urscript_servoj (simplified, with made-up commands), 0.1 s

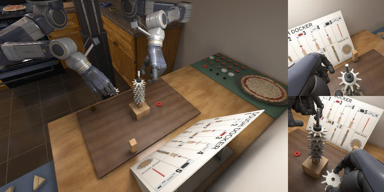R joints 62 76 -91 118 61 -56 59, 452 -111 180, -6 39 -92, 99 15 0, 17, tips 15 23 125, 15 67 126, 6 44 66, -10 40 60, -21 41 54. L joints 37 88 -86 101 67 -57 69, 526 19 235, -5 -40 -91, -99 14 0, 25, tips 16 -19 107, 17 -74 108, 7 -44 70, -10 -42 62, -21 -41 56. Torso joints 585. Base. Camera 878 -225 584, -57 39 -72, 55 84 2
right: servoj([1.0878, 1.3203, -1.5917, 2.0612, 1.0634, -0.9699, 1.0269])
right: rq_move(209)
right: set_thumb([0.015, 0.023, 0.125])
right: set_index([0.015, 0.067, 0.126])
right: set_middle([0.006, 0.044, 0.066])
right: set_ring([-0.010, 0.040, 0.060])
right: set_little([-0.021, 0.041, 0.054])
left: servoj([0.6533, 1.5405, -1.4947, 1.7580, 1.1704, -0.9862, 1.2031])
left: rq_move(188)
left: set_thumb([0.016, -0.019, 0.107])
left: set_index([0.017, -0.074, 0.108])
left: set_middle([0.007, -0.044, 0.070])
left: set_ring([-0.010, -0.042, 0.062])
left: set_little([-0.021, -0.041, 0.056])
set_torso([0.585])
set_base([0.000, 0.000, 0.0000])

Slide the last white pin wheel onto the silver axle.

right: servoj([1.0144, 1.3994, -1.4935, 1.9703, 1.2184, -0.9896, 0.9413])
right: rq_move(248)
right: set_thumb([0.015, 0.030, 0.123])
right: set_index([0.016, 0.062, 0.124])
right: set_ring([-0.010, 0.041, 0.060])
left: servoj([0.7391, 1.4872, -1.5457, 1.7700, 1.1558, -0.9243, 1.1336])
left: rq_move(187)
left: set_thumb([0.016, -0.019, 0.106])
left: set_index([0.017, -0.075, 0.107])
left: set_middle([0.006, -0.044, 0.074])
left: set_ring([-0.010, -0.042, 0.063])
left: set_little([-0.021, -0.041, 0.058])
set_torso([0.586])
set_base([0.000, 0.000, -0.0001])
